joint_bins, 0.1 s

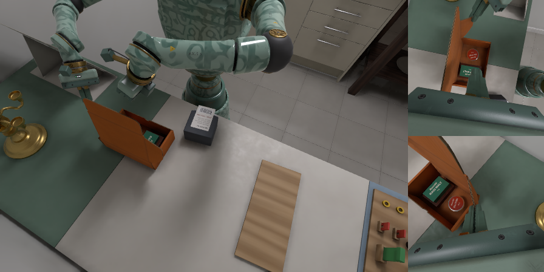R joints 76 50 -71 104 88 -69 20, 576 -184 189, 47 37 -80, 75 -65 14, 2. L joints 110 25 -94 89 130 -77 -7, 526 10 297, 9 -45 -89, -99 -1 -10, 0. Torso joints 328. Base. Camera 787 391 803, -42 -21 -88, -47 88 1

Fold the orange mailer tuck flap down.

128 128 128 128 128 128 128 0 128 114 131 103 135 120 121 0 128 128 128 128
